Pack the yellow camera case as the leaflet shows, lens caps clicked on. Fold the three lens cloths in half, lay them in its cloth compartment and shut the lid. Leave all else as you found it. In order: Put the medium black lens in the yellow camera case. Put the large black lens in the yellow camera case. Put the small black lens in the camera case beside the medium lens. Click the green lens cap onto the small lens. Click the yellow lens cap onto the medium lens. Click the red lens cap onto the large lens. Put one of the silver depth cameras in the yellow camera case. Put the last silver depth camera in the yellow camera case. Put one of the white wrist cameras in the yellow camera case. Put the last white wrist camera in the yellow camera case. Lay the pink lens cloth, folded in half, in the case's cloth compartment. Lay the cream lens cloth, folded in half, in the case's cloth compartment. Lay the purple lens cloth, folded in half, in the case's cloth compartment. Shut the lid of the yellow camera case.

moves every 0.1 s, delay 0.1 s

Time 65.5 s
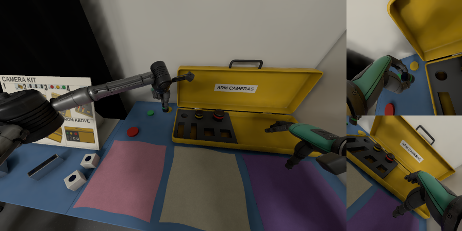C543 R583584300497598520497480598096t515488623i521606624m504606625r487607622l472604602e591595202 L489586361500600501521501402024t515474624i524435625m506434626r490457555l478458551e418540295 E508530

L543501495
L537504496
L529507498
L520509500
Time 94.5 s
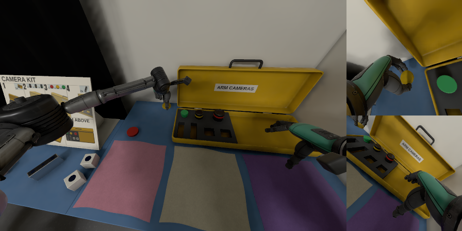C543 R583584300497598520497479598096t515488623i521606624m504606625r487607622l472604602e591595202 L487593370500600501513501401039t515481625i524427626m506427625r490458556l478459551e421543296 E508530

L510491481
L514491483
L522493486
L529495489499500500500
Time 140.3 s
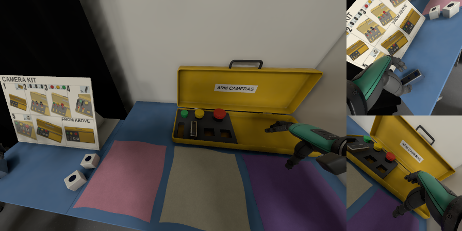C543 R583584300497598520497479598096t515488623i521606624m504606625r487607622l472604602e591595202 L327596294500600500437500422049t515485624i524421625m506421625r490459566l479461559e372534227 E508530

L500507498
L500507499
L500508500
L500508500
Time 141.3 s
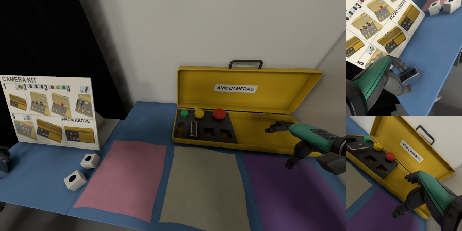C543 R583584300497598520497479598096t515488623i521606624m504606625r487607622l472604602e591595202 L327601293500600500439500421048t515484624i524421625m506422625r490459566l479461559e372534228 E508530

Lt500496500i500504500m500505500
Lt500496500i500504500m500505500
Li500504500m500505500
Lt500496500i500504500m500505500
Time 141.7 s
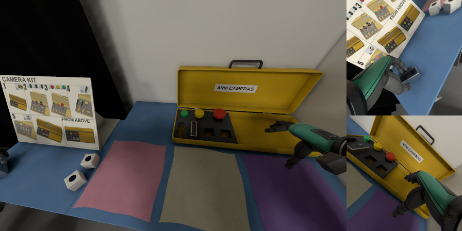C543 R583584300497598520497479598096t515488623i521606624m504606625r487607622l472604602e591595202 L327601293500600500439500421036t515478624i524427625m506428625r490459566l479461559e372534228 E508530

Lt500496500i500504500m500505500
Lt500496500i500504500m500505500
Lt500496500i500504500m500505500
Lt500496500i500504500m500499500
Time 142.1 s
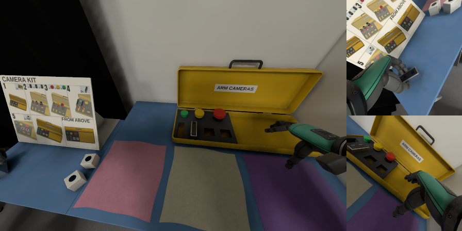C543 R583584300497598520497479598096t515488623i521606624m504606625r487607622l472604602e591595202 L327601293500600500439500421026t515474624i524432625m506434625r490459566l479461559e372534228 E508530

Lt500501500i500504500
Lt500499499i500499500m500502499
L500500500t501491498i499504499m500507498r500500499
Lt502481495i499507498m500510497r500500497l500499498
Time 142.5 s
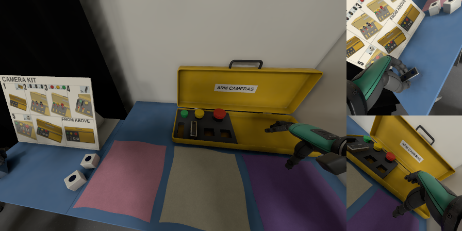C543 R583584300497598520497479598096t515488623i521606624m504606625r487607622l472604602e591595202 L327601293500600500439500421025t515474625i524434625m506433625r490459566l479461559e372534228 E508530

Lt502476493i499511497m500512496l501500497
Lr500500497l501499497
Lr500500497l501499497
Li498511497
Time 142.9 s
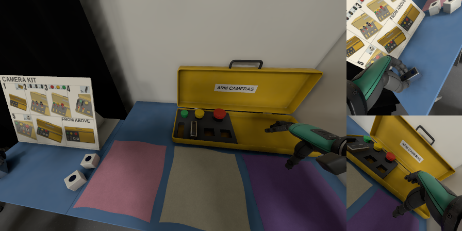C543 R583584300497598520497479598096t515488623i521606624m504606625r487607622l472604602e591595202 L327601293500600500439500421021t515471624i524435625m506435625r490459563l479461556e372534228 E508530

Lr500500497l500500498
Lr500500497l500500498
L500498500
L500492500r500499497l500499498
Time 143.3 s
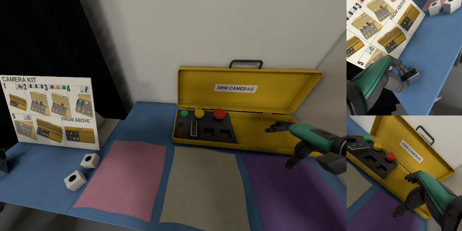C543 R583584300497598520497479598096t515488623i521606624m504606625r487607622l472604602e591595202 L327601293500600500439500421021t515471624i523435625m506435625r490459559l479460553e372534228 E508530

L501484500
L503480499
L506480499
L511482500m499512495r500499499l500499499
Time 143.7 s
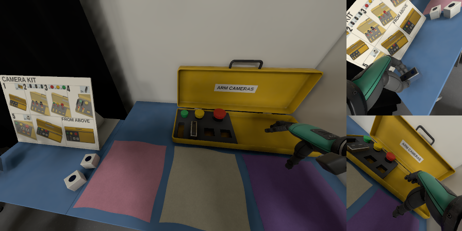C543 R583584300497598520497479598096t515488623i521606624m504606625r487607622l472604602e591595202 L327595293500600500439500421021t515471624i523435625m506435625r490459557l479459552e372533225 E508530

L516483501
L521483501e501499481
L524484501
L528486501
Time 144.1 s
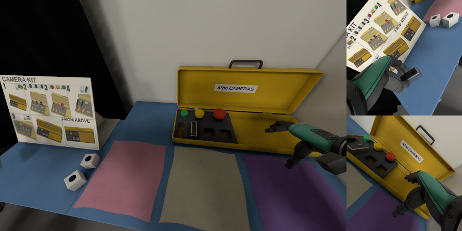C543 R583584300497598520497479598096t515488623i521606624m504606625r487607622l472604602e591595202 L335588294500600500439500421021t515471624i523435625m506436625r490458556l478458551e372532218 E508530

L531488502
L537491503500504499500
L542494504500508499500
L547496504500510499500
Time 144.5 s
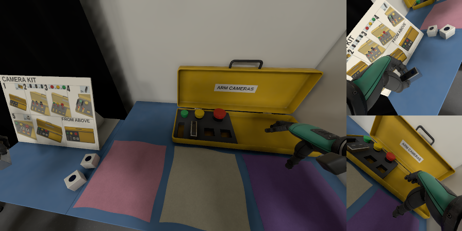C543 R583584300497598520497479598096t515488623i521606624m504606625r487607622l472604602e591595202 L351583295500600500435500424021t515471624i523435625m506436625r490458556l478458551e374530209 E508530

L550498505500511500500
L551499505500511500500
L551499504500510499500
L551499504500510499500
